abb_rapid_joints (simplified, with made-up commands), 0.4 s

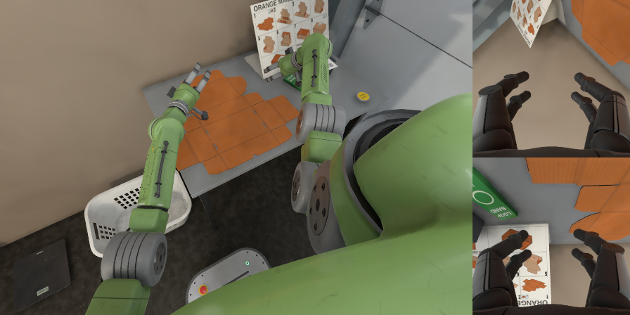R joints 38 31 43 22 48 -77 -112, 690 -546 915, 64 1 -77, -1 100 0, 71, tips 18 -44 147, 18 44 146, -18 44 146, -18 -43 146. L joints -29 -1 62 36 45 -20 -72, 681 -194 1025, 76 -64 -11, 33 52 -79, 72, tips 18 44 147, 18 -44 147, -18 -43 147, -18 44 147. Torso joints 684. Base. Camera 93 -34 1514, 45 -24 -86, -47 -88 0
T_ROB_R: MoveAbsJ [38.1,31.5,42.7,21.7,48.1,-76.8,-111.7], v10, fine, tool0;
T_ROB_R: g_MoveTo 71.3;
T_ROB_R: Set_thumb [18.4,-43.8,146.9];
T_ROB_R: Set_index [18.4,43.5,146.5];
T_ROB_R: Set_middle [-18.4,43.5,146.5];
T_ROB_R: Set_ring [-18.4,-43.5,146.5];
T_ROB_L: MoveAbsJ [-29.3,-1.4,62.4,36.1,44.5,-19.7,-72.2], v10, fine, tool0;
T_ROB_L: g_MoveTo 71.8;
T_ROB_L: Set_thumb [18.4,44.3,146.7];
T_ROB_L: Set_index [18.4,-43.5,146.8];
T_ROB_L: Set_middle [-18.4,-43.5,146.8];
T_ROB_L: Set_ring [-18.4,43.6,146.8];
Set_torso [683.7];
Set_base [0.0,0.0,0.0];

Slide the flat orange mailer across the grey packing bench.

T_ROB_R: Set_thumb [18.4,-43.9,146.9];
T_ROB_R: Set_index [18.4,43.5,146.8];
T_ROB_R: Set_middle [-18.4,43.5,146.8];
T_ROB_R: Set_ring [-18.4,-43.5,146.8];
T_ROB_L: MoveAbsJ [-29.2,1.9,72.1,20.9,21.5,-41.5,-55.4], v200, fine, tool0;
T_ROB_L: g_MoveTo 72.0;
T_ROB_L: Set_thumb [18.4,44.4,146.7];
T_ROB_L: Set_index [18.4,-43.7,146.9];
T_ROB_L: Set_middle [-18.4,-43.7,146.9];
T_ROB_L: Set_ring [-18.4,43.9,146.8];
Set_base [0.0,-0.1,0.0];
